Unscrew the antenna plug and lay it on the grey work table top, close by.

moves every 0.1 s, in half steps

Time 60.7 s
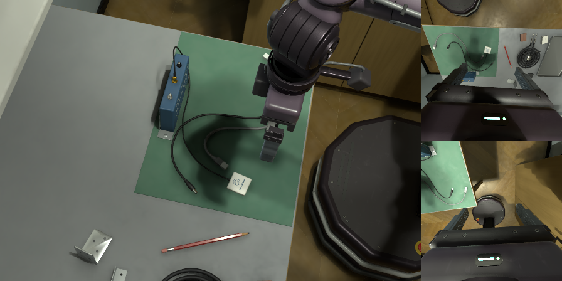C562 R555700482500600500524500597110e620619520 L534688361500600500476500403110e607613339

R504498501 L504498501500500500495
L501500501502504504500
R501500501 L501504501507510510490
L501508501510516515500
L500512500513518518495
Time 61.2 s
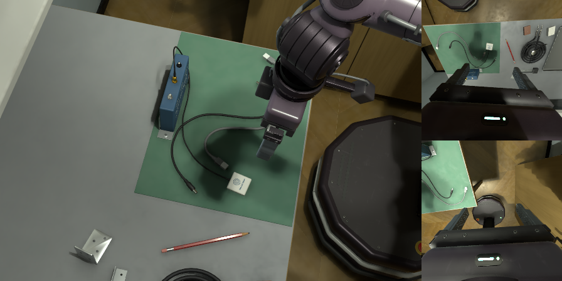C562 R555700482500600500524500597110e620619520 L533689361492600506467503406095e610616333

L499512501513520521500
L499512504513522524495
L497512506512522525500
L496512504512522525495
L496512504510524527500
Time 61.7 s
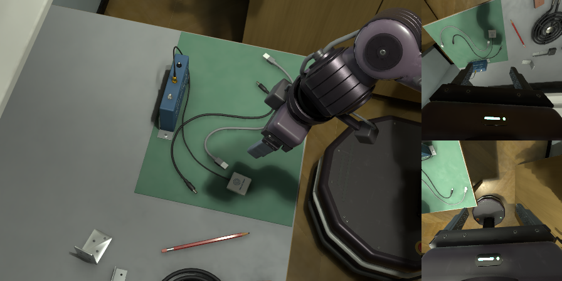C562 R555700482500600500524500597110e620619520 L532693361473594522447504415085e619629318

L499514504510522527495
L499512504509520525500
R504498501 L497510506506520525500e519572468
L496512507505520527495e526554478
L496510510503520525500
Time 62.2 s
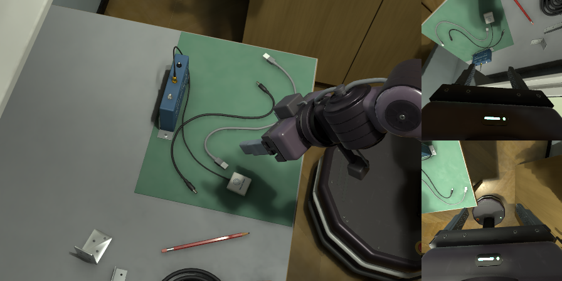C562 R555700482500600500524500597110e620619520 L530697363458584534432496427075e627649307

L496510510502520527495
L495512509501520528500
L495514511501520528495
L492514514499520530500
L486514520495520528495
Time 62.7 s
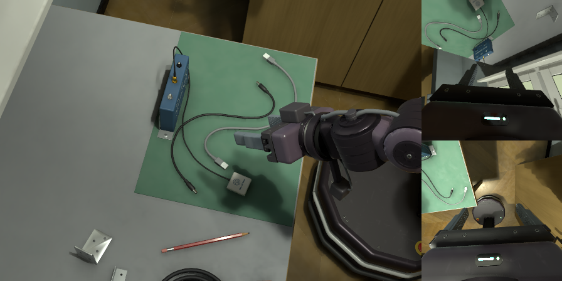C562 R555699482500600500524500597110e620619520 L527701366444570545422474443060e637647307

L481516526491522527500
L477518536486522523495
L471518544482522519500
L467516549478520512495
L468514547476516505500
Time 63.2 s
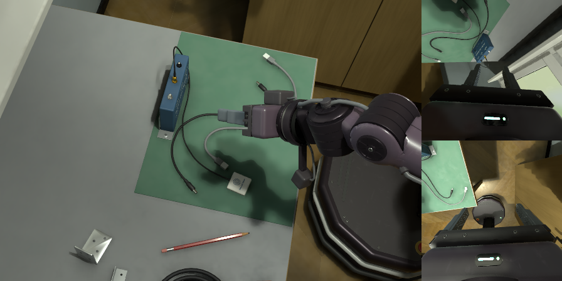C562 R555700482500600500524500597110e620619520 L519706377442568545419454465050e626656306

L470512546477514500495
L471512544476514496500e388622548
L471512547474512492495
L469510556473512488500e377550585
L470508557473514485500e390502583
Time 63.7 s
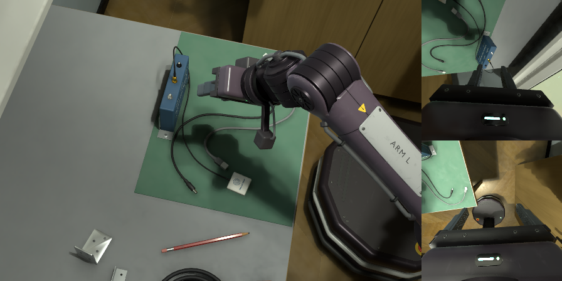C562 R555700482500600500524500597110e620619520 L510710388451579537413454485040e597681320

L473504551476512488500e415464568
L477504541479508488500e436438555
L480504536480508486500e443428556
Re494504494 L478502537480508486500e446426568
L474504542480508483500e448426583
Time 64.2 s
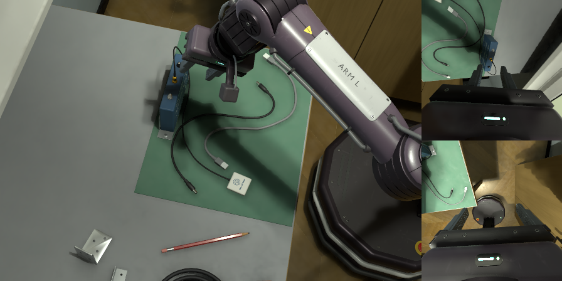C562 R555699482500600500524500597110e620620520 L502712402468592522406466504040e579666337

L473504546478508482500e450422604
L474506547477510481500e457422625
L475502540480508483500e469438631
L481498532483506486500e481454626
L488502524486506489500e490472618
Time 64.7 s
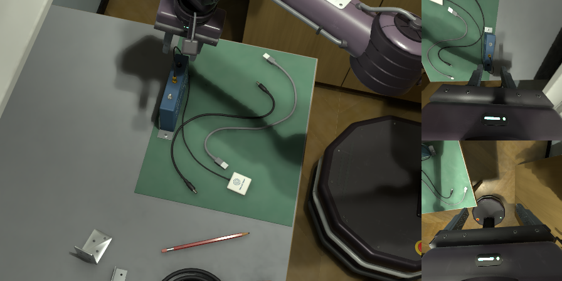C562 R555699482500600500524500597110e620619520 L495714412485599506403484516040e569647367

L490502519491504492500e495490603
L493498513494502494500e502500579
Le501506542
hold
L506500497
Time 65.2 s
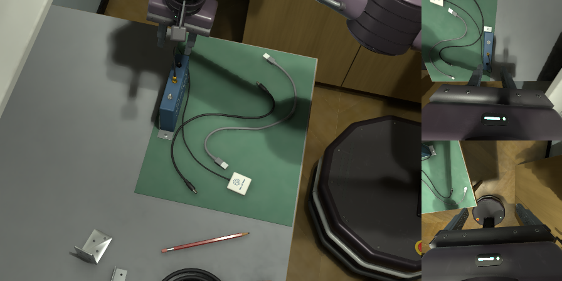C562 R555700482500600500524500597110e620619520 L493713415488599503402488518040e569645382

hold
hold
L506516500499500499500
L506532500498500496500e499512524
L506544500498500493500e499518533
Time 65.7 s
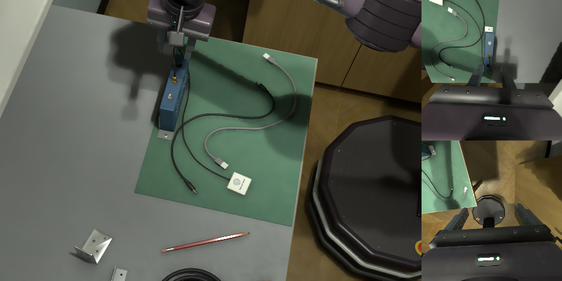C562 R555700482500600500524500597110e620619520 L493718415491600502402491518040e569646384

L507548498498500493500e495534543
L507554498498500493500e497538544
L506552500498500493500e499534541
L506542500498500496500e499532533
L507534498498500496500e498526523
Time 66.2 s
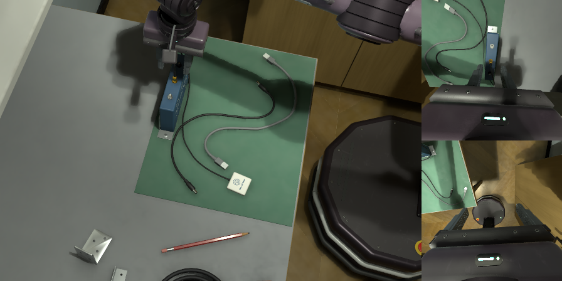C562 R555699482500600500524500597110e620619520 L493731415497600501402497519040e568654392

L507526496
L508516497
L507506498
hold
hold
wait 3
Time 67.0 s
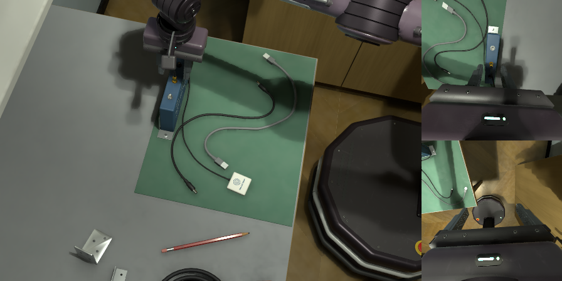C562 R555700482500600500524500597110e620619520 L493735415498600500402498519040e568655393

L510498498
L511498497
L511498497
hold
hold
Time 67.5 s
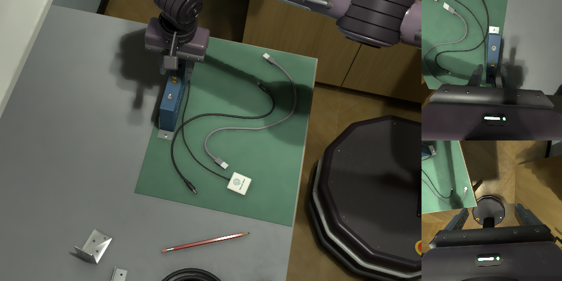C562 R555700482500600500524500597110e620619520 L494734414498600500402498519040e568654391

L504510498500500500482
L504520498500500500475
L504522498
L506518497
hold
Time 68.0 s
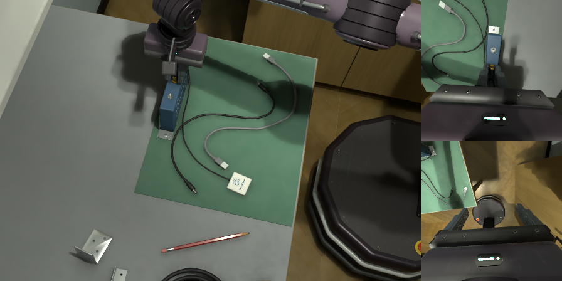C562 R555700482500600500524500597110e620619520 L493739414498600500402498519015e567657392

hold
hold
L507498498500500500485
hold
hold
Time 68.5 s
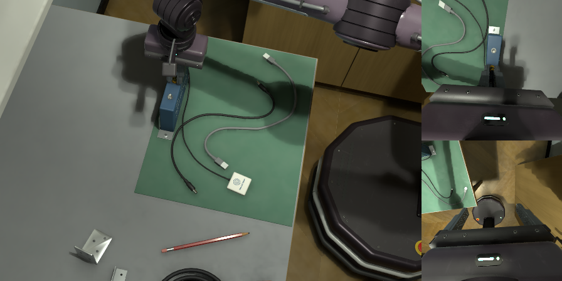C562 R555700482500600500524500597110e620619520 L493739414498600500402498519010e567657392

hold
L507500498
hold
hold
hold
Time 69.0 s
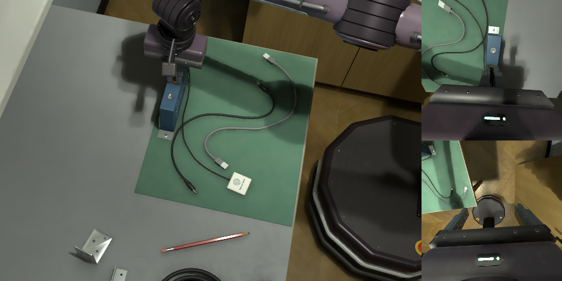C562 R555699482500600500524500597110e620619520 L493739414498600500402498519007e567658392

L507500498500472500500
L507500498501442501500
L507500498501418501500e500514508
L507500498503400500500e502510510
L508500497503392500500e502512510
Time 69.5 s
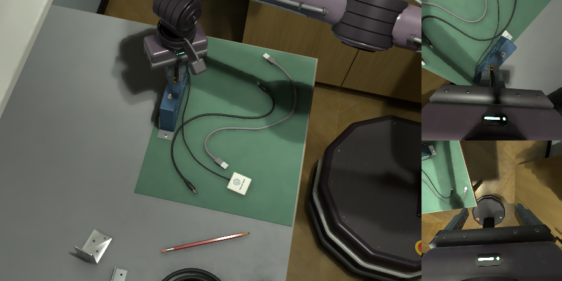C562 R555700482500600500524500597110e620619520 L493739414498600500412498452007e567659393

L508500497503390500500e503508506
L508500497503390500500e502504504
L510500498501394499500e502504510
L510500498501410499500e500504508
L508500500503430500510e500506503
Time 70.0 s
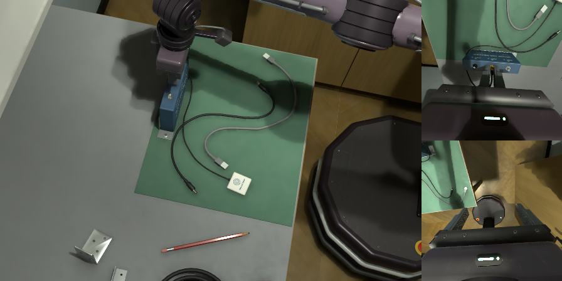C562 R555700482500600500524500597110e620619520 L493739414498600500487500401007e567659393

L508500500503460500507
hold
hold
hold
hold
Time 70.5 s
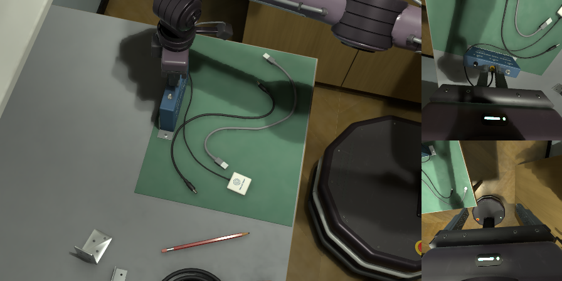C562 R555700482500600500524500597110e620619520 L493739415498600501499501400014e567659393

L507498496500506500500
L507498496499536501500
L507498498499568501500
L507498498497592500500
L507498498497604500500e502492504
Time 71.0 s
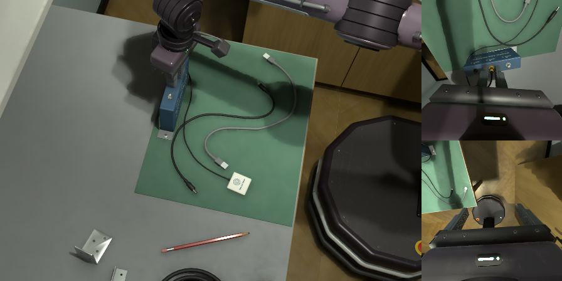C562 R555700482500600500524500597110e620619520 L493739414498600500445499416014e567656391

L508498500499608501500e502502504
L507498498499608501500
L506500497497610500500e502506510
L506500497497610500500e503518517
L504498501497608500500e500512514
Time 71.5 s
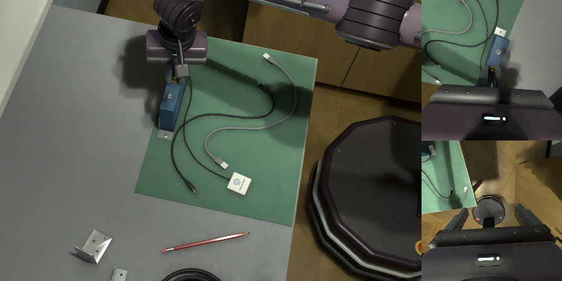C562 R555700482500600500524500597110e620619520 L493740414498600500400498494014e567655390

L506498500497608500500e500506511
L507498498499610501500e502508507
L507498498499610501500e502510507
L506500497497610500500e500510511
L504500498497606500500e502508516
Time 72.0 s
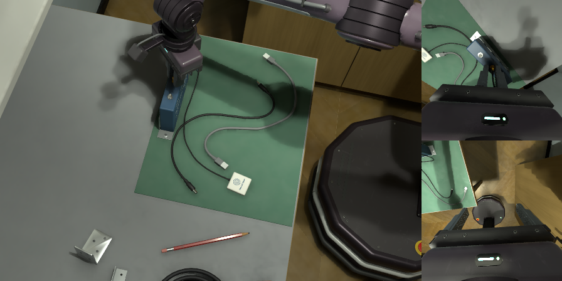C562 R555700482500600500524500597110e620619520 L493740414498600500453499589014e567655390

L504498501499598501500e502506510
L506498500500584500500e499508507
L506498497500548500500
L506498497500516500500
hold
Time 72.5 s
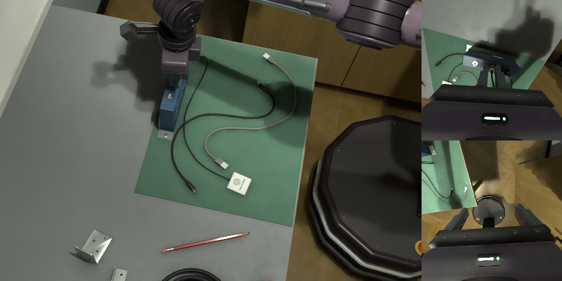C562 R555700482500600500524500597110e620619520 L493739414499600501502500600014e567654390

L506498500500500500485
hold
hold
hold
hold
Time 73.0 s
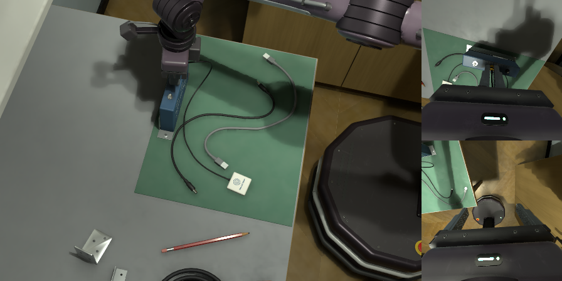C562 R555700482500600500524500597110e620619520 L493739414499600500502500600008e567654390

hold
L506500500500494500500
L506498500500464500500
L506498500501430501500
L506498500501408501500
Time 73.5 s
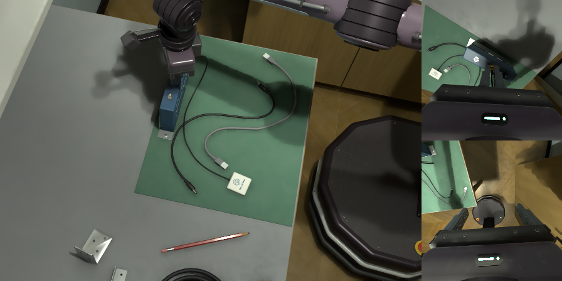C562 R555700482500600500524500597110e620619520 L493739414498600500466499594007e567656391

L507498498503396500500e502530521
L507498498503390500500e502520516
L507498498503390500500e502510510
L507500498501392501500e503504506
L507500498501392501500e502504504
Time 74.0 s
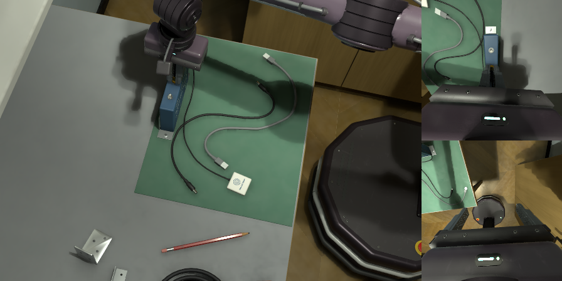C562 R555699482500600500524500597110e620619520 L493739414498600500402498519007e567659393

L508500497503390500500e502510507
L508500497504390498500e502512510
L508500497503390500500e503510508
L508500497501390499500e502504510
L508500497503392500500e502504504
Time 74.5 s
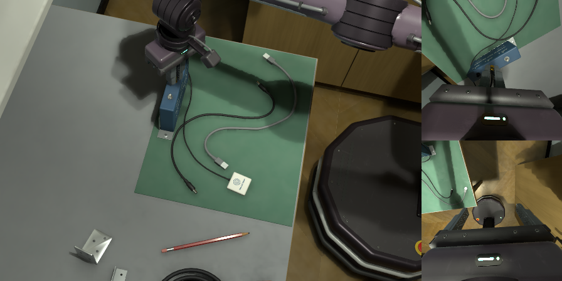C562 R555700482500600500524500597110e620619520 L493739414498600500434499425007e567660393

L510500498503392500500e502508504
L510500498503400500500e503510508
L510500498501416499510e502508513
L510500498501452499507e502506510
L510500498501484499500
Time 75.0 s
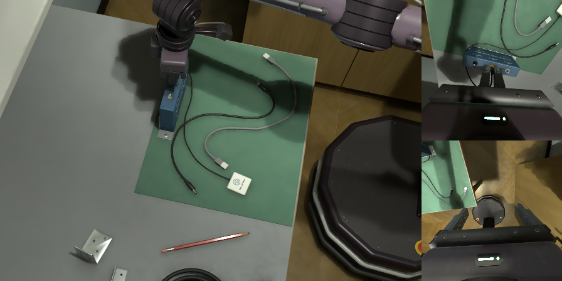C562 R555700482500600500524500597110e620619520 L493739414498600500498500400007e567660393

L510500498500498500500
hold
hold
L507498498500506500500
L507498498500536500500
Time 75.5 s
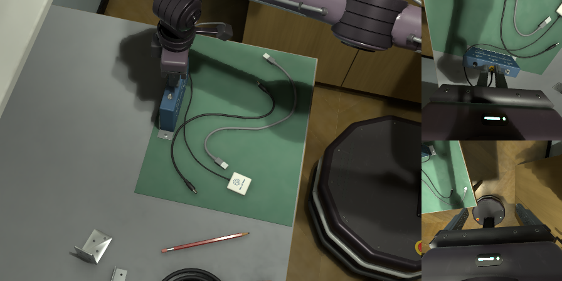C562 R555700482500600500524500597110e620619520 L493740414498600500494500400014e567660393

L507498498499570501500
L507496498499592501500
L508498497497604500500
L507498498497608500500e500500506
L504498498499608501500e502512510
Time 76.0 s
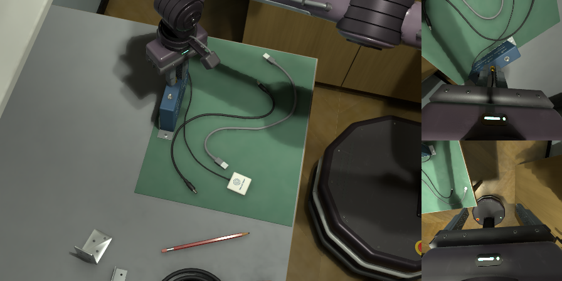C562 R555700482500600500524500597110e620619520 L493739414498600500422499437014e567654390

L504500498500608500500e500516511
L504500498497610500500e499512513
L507498498497610500500e500506511
L506498500497610500500e499506510
L506498500499610501500e500510508
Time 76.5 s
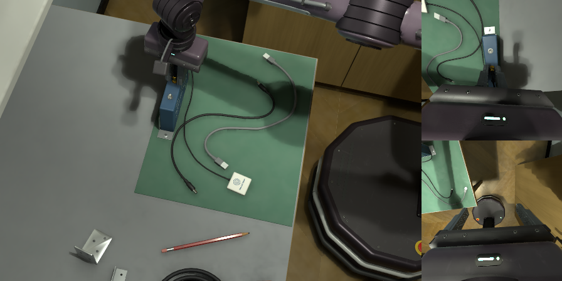C562 R555700482500600500524500597110e620619520 L493739414498600500411498545014e567655390

L506498500499610501500e500510508
L506498497497608500500e500508511
L507498498497606500500e499510510
L506498500499598501500
L504500498499584501500e500510508
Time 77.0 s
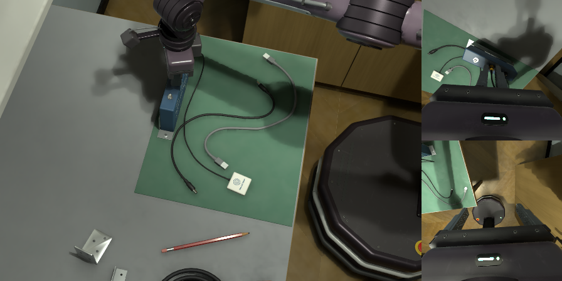C562 R555700482500600500524500597110e620619520 L493739414498600500487500599014e567654390

L506498497500550500500
hold
hold
L506498500500498500485
hold
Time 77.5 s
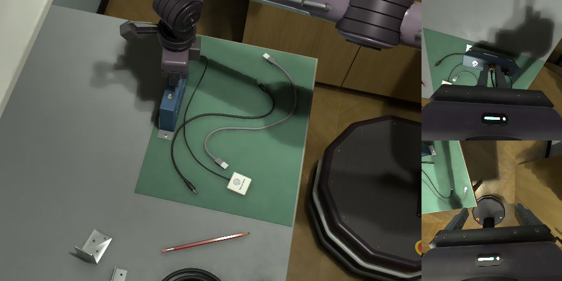C562 R555700482500600500524500597110e620619520 L493739414498600501501499600014e567655390

L507500498
hold
hold
hold
hold
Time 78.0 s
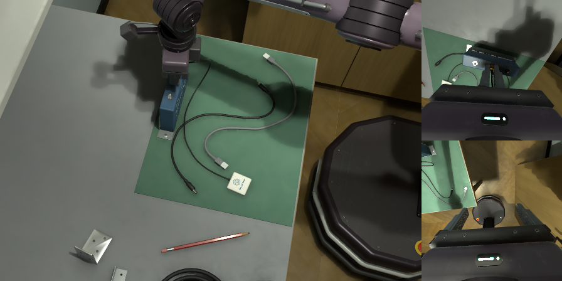C562 R555700482500600500524500597110e620619520 L493739414498600501501499600007e567655390

hold
L506498500500466500500
L506498500500428500500
L504498498501406501500
L504498498501396501500e499524518
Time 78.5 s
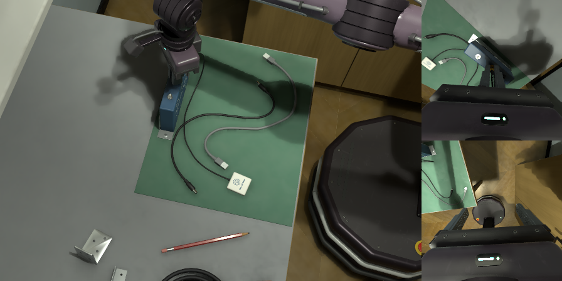C562 R555700482500600500524500597110e620619520 L493739414498600500448499586007e567659392

L506498497503392500500e502514513
L506498497503390500500e502506507
L506498497501390501500e500506506
L506498497501390501500e500510508
L508498497503390500500e503510508
